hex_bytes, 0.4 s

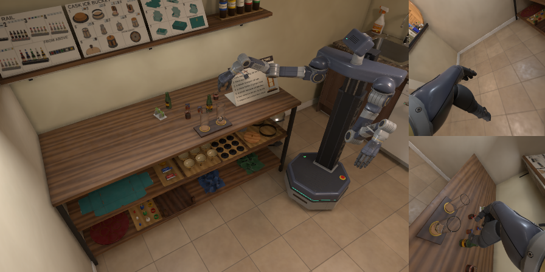R 96 1040 1621, -14 97 21, -91 -4 -41, 21, tips 15 22 125, 15 72 126, 6 44 74, -10 40 66, -21 39 59. L 898 1265 1167, -3 100 3, 74 1 67, 96, tips 15 12 123, 21 -106 124, 4 -106 125, -13 -107 122, -28 -104 102. Base. Camera 1328, -2 67 74, 100 3 0

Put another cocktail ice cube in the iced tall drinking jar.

7757BD7D4800800800C3D8008008008008008008008008008008008007FE7F28008058007FF800800800000800800800800800800800800800800800800800800800800800800
